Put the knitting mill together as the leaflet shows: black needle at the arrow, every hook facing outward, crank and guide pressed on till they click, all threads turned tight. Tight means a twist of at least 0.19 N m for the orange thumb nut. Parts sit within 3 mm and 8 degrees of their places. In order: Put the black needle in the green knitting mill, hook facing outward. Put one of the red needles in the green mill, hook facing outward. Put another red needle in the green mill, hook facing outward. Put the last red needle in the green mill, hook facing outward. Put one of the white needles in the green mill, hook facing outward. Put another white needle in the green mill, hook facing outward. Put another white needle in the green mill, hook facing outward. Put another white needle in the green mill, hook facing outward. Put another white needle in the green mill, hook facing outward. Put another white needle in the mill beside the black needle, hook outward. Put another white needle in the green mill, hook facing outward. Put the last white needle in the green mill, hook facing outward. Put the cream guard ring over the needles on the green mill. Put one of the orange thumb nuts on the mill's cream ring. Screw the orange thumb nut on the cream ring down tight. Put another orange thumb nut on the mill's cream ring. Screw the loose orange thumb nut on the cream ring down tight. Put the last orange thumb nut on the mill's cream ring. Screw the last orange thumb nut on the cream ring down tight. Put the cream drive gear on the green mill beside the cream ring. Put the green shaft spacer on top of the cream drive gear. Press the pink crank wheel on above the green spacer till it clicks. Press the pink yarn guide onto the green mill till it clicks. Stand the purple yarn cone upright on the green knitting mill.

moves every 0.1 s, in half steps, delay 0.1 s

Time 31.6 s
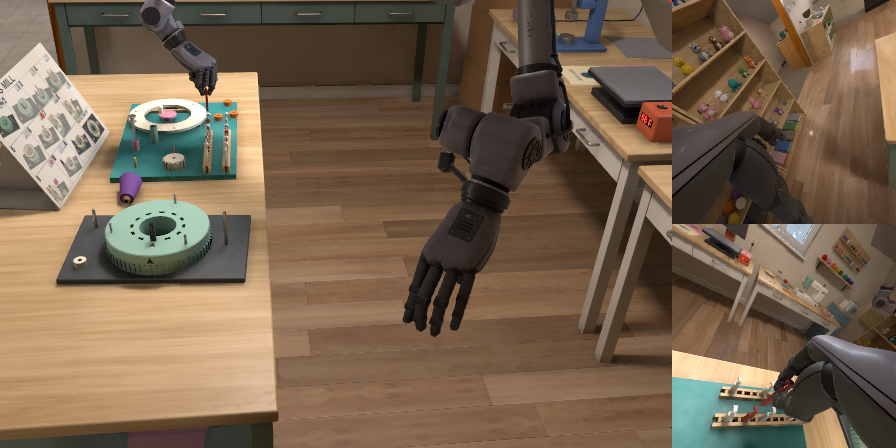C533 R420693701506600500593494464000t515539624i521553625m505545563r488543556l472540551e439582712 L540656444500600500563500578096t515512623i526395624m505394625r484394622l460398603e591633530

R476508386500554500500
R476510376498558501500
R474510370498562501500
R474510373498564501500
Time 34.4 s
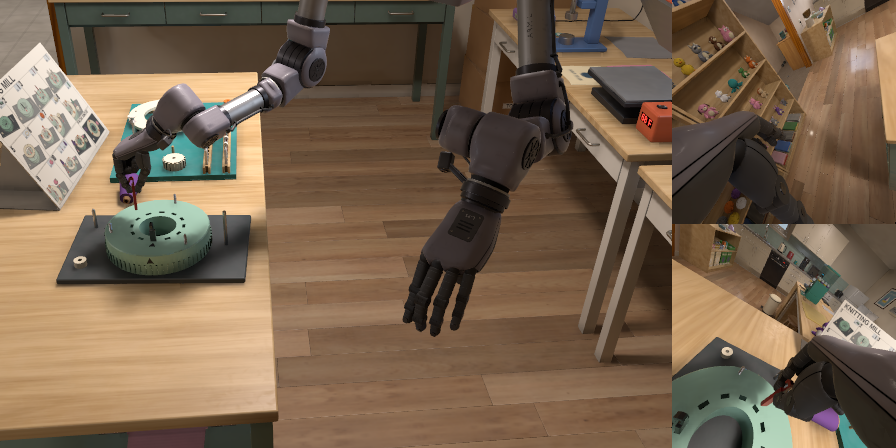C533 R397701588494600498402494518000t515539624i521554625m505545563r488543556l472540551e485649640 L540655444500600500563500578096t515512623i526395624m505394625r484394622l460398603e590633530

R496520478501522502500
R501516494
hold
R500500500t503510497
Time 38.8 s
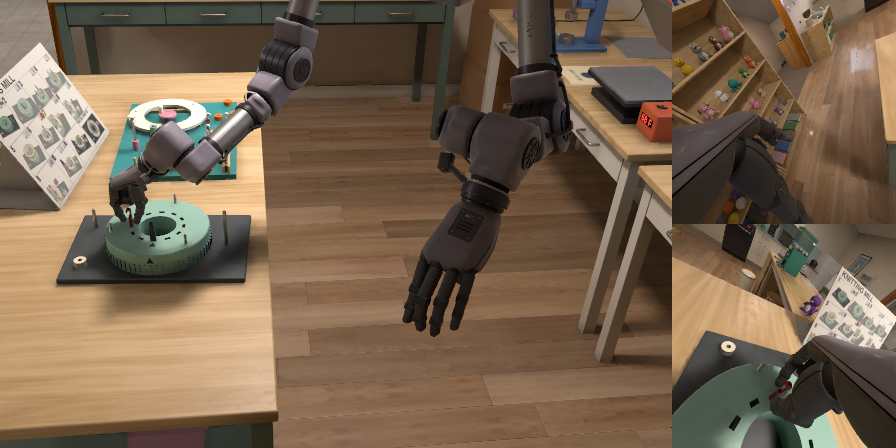C533 R396715582497600499409497540007t515531624i522561625m505544568r488542560l473539554e478644626 L540656444500600500563500578096t515512623i526395624m505394625r484394622l460398603e591633530

Rm500499505r500499505l500499504
R500490500r500499504l500499503
R500470500
R502450506500498500500
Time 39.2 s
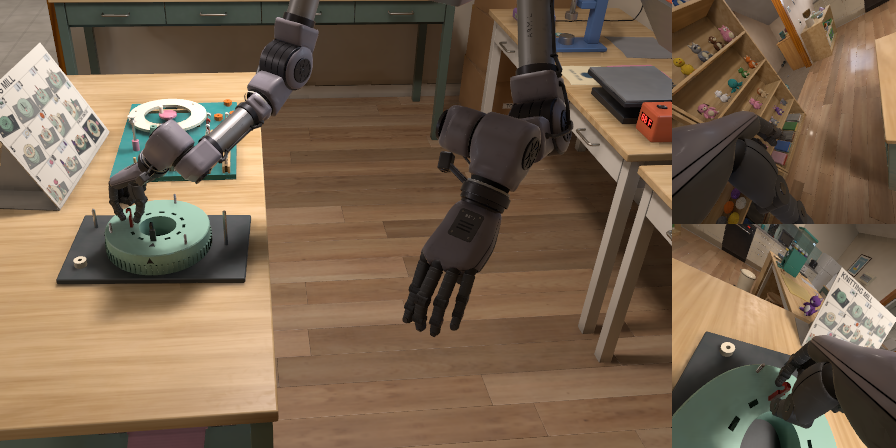C533 R396714582497600499409497540007t515531624i522562625m505543574r489541565l473538559e478644626 L540656444500600500563500578096t515512623i526395624m505394625r484394622l460398603e591633530

R503434515500492500500
R505440526500474500500
R505464534500448500500
R507490540500430500500
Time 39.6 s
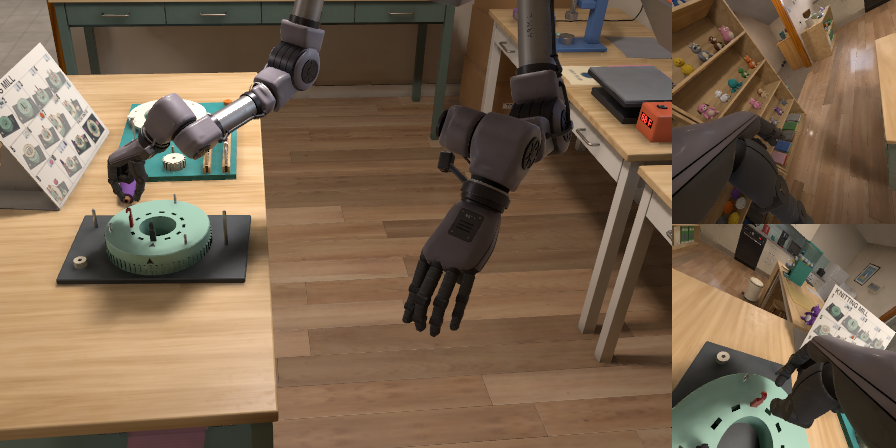C533 R397702586497600498404497528007t515531624i522562625m505543574r489540566l473538559e482647633 L540655444500600500563500578096t515512623i526395624m505394625r484394622l460398603e591633530

R508500544500422500500
R508500548500420500500
R510502550498422501500
R510504554498424501500
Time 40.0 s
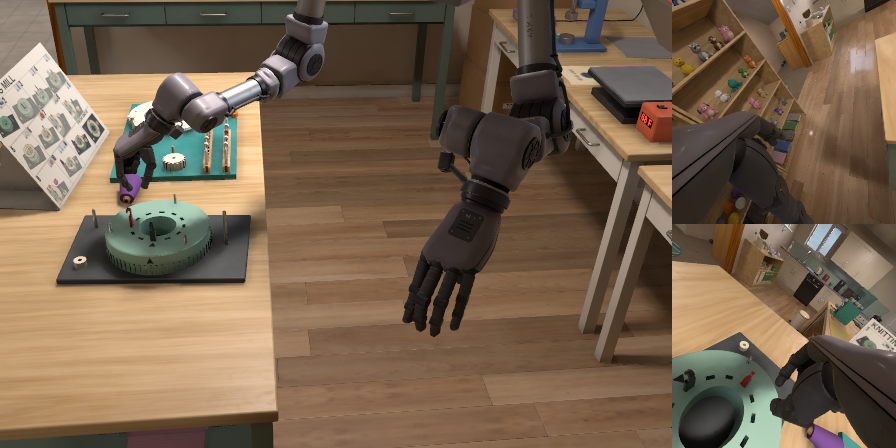C533 R398701595498600497404497473007t515531624i522562626m505543574r489540566l473538559e484650654 L540656444500600500563500578096t515512623i526395624m505394625r484394622l460398603e591633530

R511504562498422501500
R511502562499428498500
R511502566499430498500
R511504569499436498500
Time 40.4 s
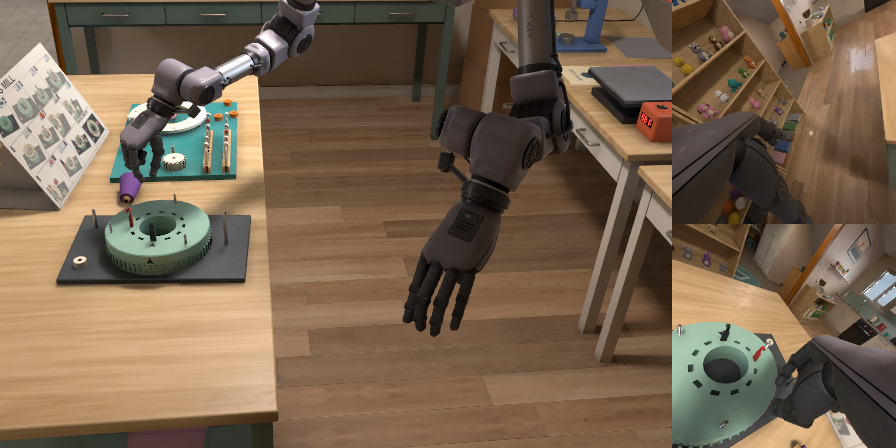C533 R401702607499600497431497427007t515531624i522562626m505543574r489540566l473538559e478644679 L540656444500600500563500578096t515512623i526395624m505394625r484394622l460398603e591633530

R512504571499440498500
R512504573499442498500
R512502573499446498500
R511502572499450498500
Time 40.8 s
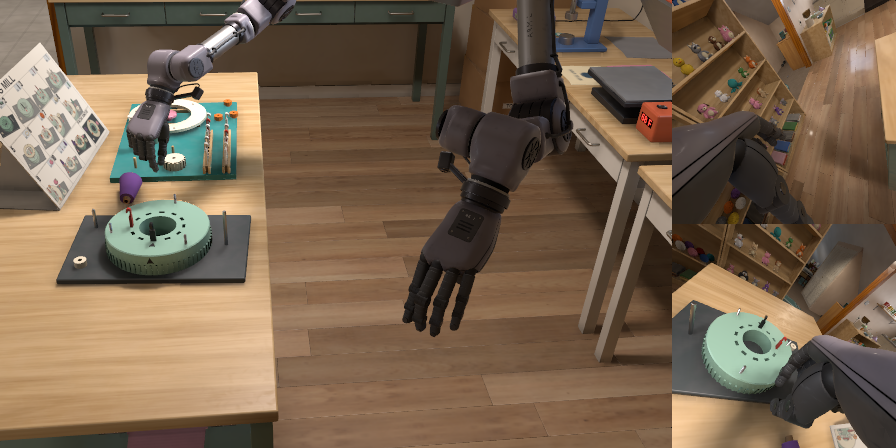C533 R404703622500600496468497405007t515531624i522562626m505543574r489540566l473538559e466630698 L540656444500600500563500578096t515512623i526395624m505394625r484394622l460398603e591633530

R512502573500452497500
R513502575500454497500
R512502578500454497500
R511502586499450498500
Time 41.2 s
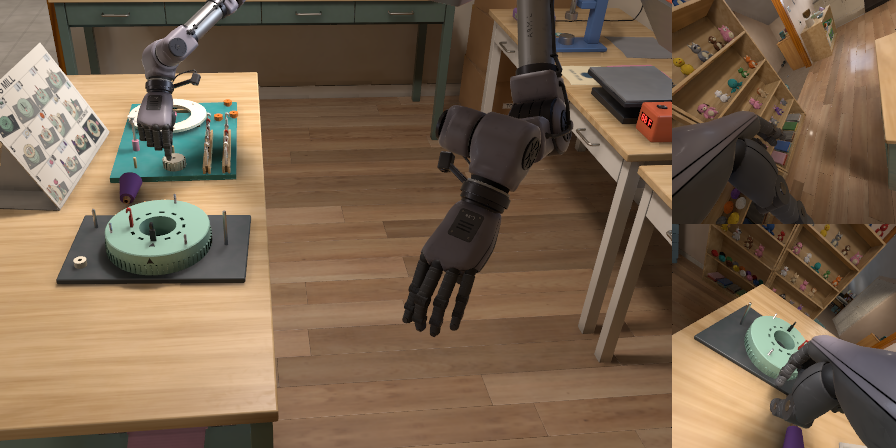C533 R407703636502600497503497400007t515531624i522562626m505543574r489540566l473538559e456615707 L540655444500600500563500578096t515512623i526395624m505394625r484394622l460398603e591633530

R513502592499448498500
R517502604500444497500
R521502613500442497500
R521502623500438497500
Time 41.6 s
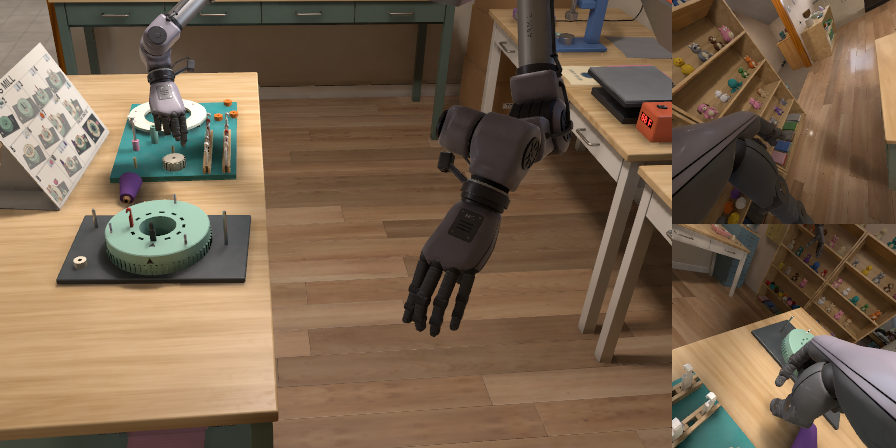C533 R411704656503600497540496409007t515531624i522562626m505543574r489540566l473538559e449605710 L540655444500600500563500578096t515512623i526395624m505394625r484394622l460398603e590633530

R522502631502436499500
R523502629502434499500
R524502627502436499500
R523504619502440499500
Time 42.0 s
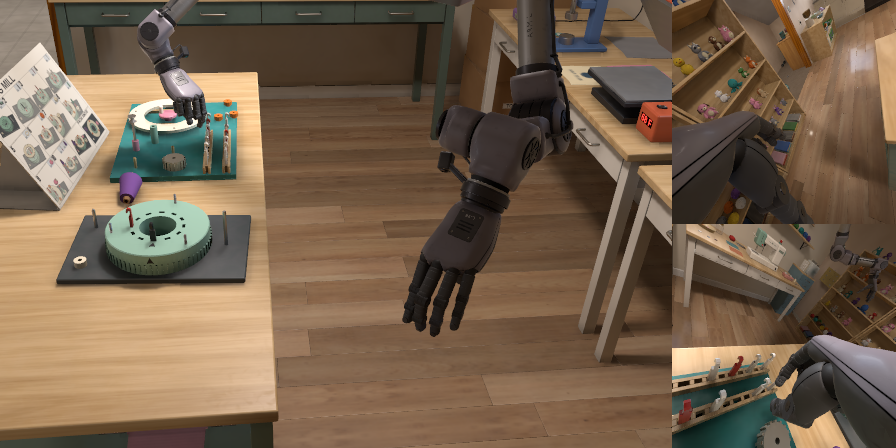C533 R416704681504600498577495437007t515531624i522562626m505543574r489540566l473538559e448601711 L540656444500600500563500578096t515512623i526395624m505394625r484394622l460398603e591633530

R519504607502446499500
R512508578503462498500
R507518547504478499500
R504520522
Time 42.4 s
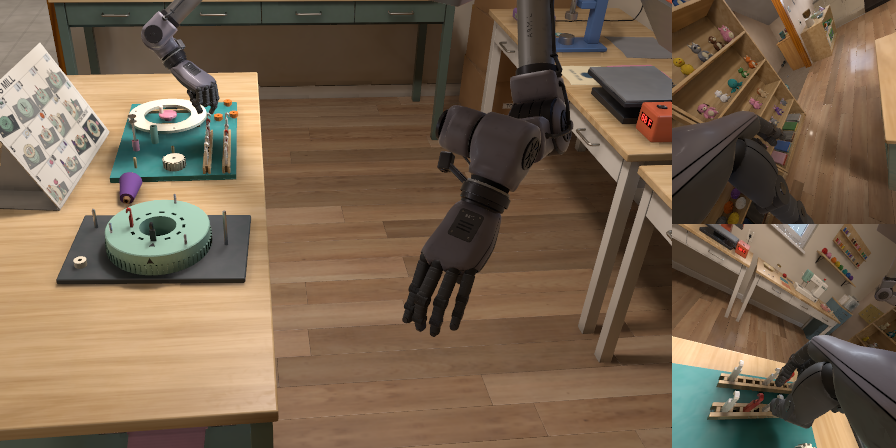C533 R420705701505600499594495466007t515531624i522562626m505543574r489540566l473538559e449602712 L540656444500600500563500578096t515512623i526395624m505394625r484394622l460398603e591633530

hold
hold
hold
hold
hold
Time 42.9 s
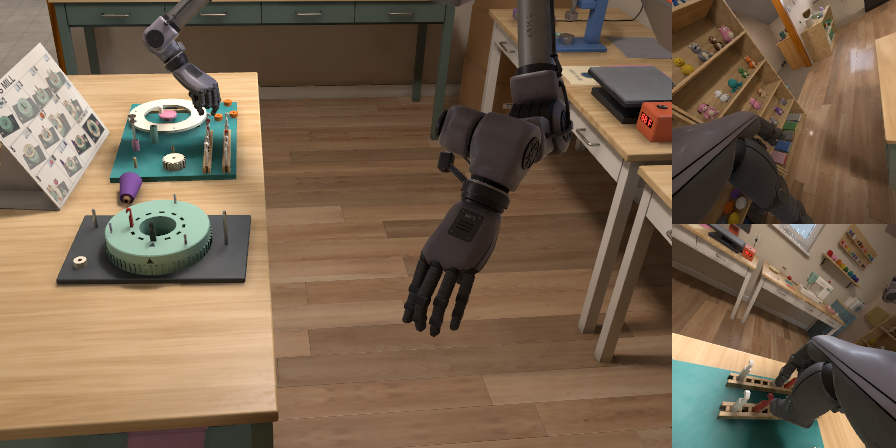C533 R420707702505600501594495467007t515531624i522562626m505543574r489540566l473538559e451605711 L540656444500600500563500578096t515512623i526395624m505394625r484394622l460398603e591633530

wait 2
R498518501
R498534501
R502544499
R500544500
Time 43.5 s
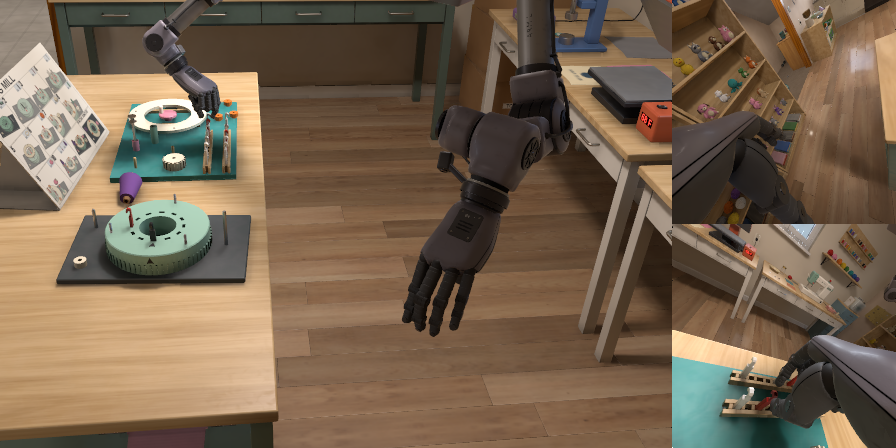C533 R420711702505600500594495467007t515531624i522562626m505543574r489540566l473538559e452610709 L540656444500600500563500578096t515512623i526395624m505394625r484394622l460398603e590633530

R500538500
R502528499
R500514500
hold
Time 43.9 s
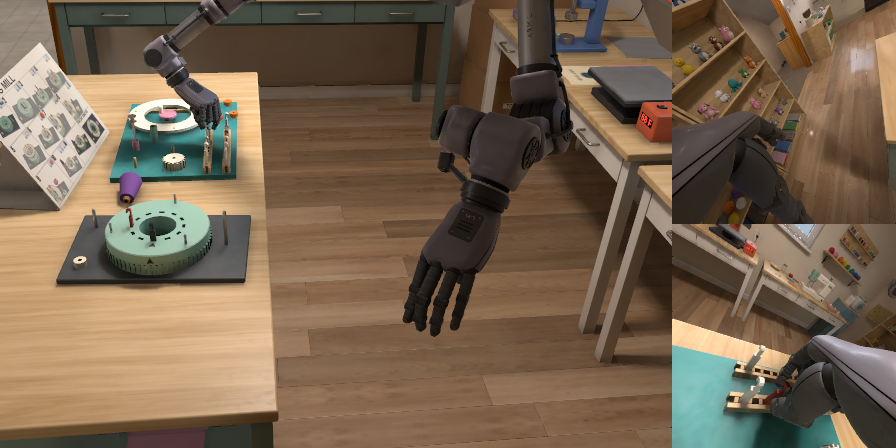C533 R420718702506600500594495467007t515531624i522562626m505543574r489540566l473538559e453619701 L540655444500600500563500578096t515512623i526395624m505394625r484394622l460398603e590633530

hold
Rt500502500i500499500
Rt500505500i500495500
hold
Rt500504500i500495500
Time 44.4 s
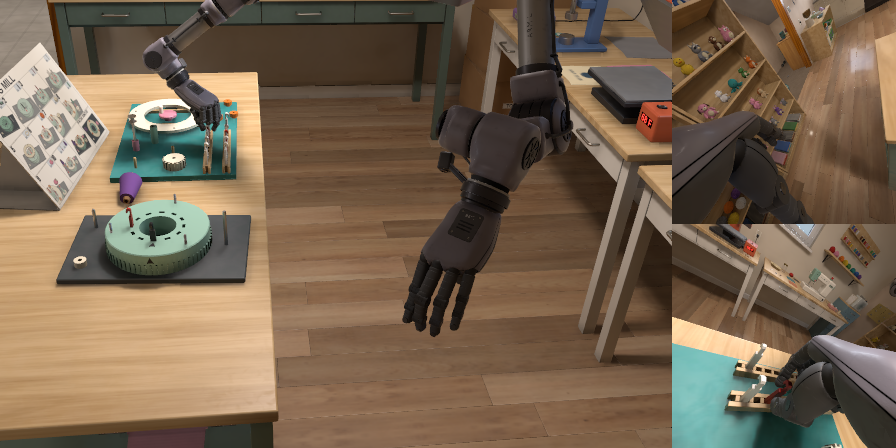C533 R420719702505600501594495467004t515533624i522560626m505543574r489540566l473538559e453620700 L540656444500600500563500578096t515512623i526395624m505394625r484394622l460398603e590633530

Rt500504500i500495500
Rt500504500i500495500
Rt500504500i500494500
Rt500503499i500496498
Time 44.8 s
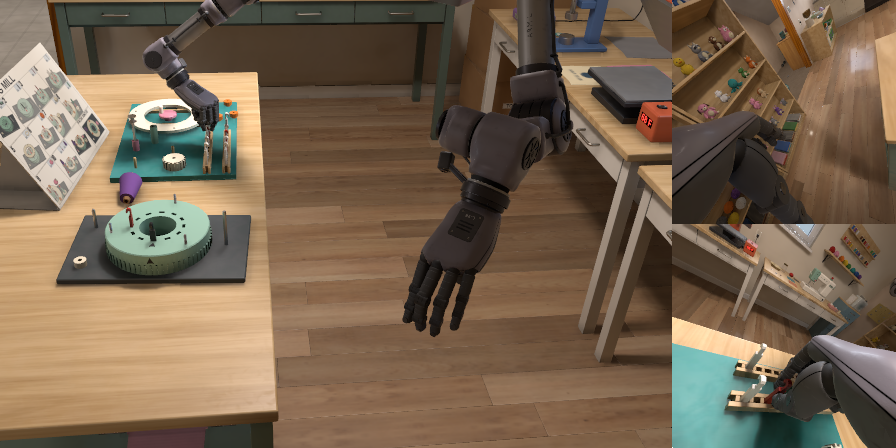C533 R420719702505600501594495467000t515537625i521555626m505543574r489540566l473538559e453620700 L540655444500600500563500578096t515512623i526395624m505394625r484394622l460398603e591633530

R500502500t501507497i499492496m500500498r500500498l500500498
Rt502512495i499489494m500500497r500500497
Ri499490496m500500497l500500497
Ri499490496m500500497r500500497
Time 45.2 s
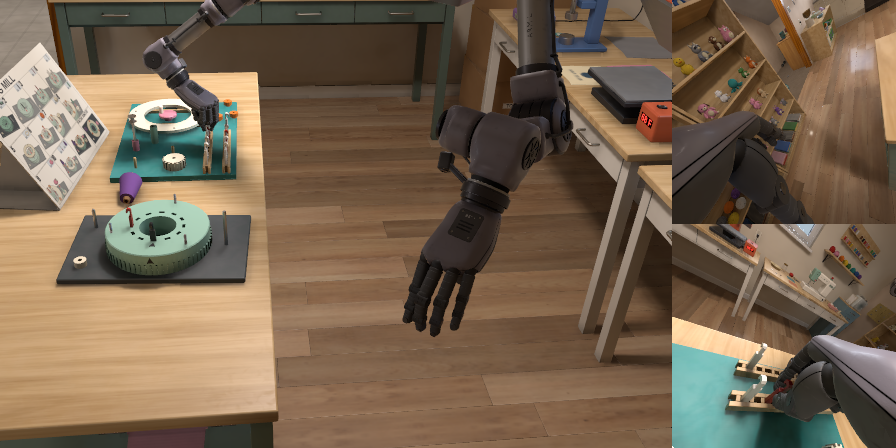C533 R420719702505600501594495467000t514538624i521553625m505543572r489540564l473538558e453620700 L540655444500600500563500578096t515512623i526395624m505394625r484394622l460398603e591633530

Rm500500497r500500497l500500498
Ri499489495m500500497l500500498
Rm500500497r500501497l500500498
R500496500
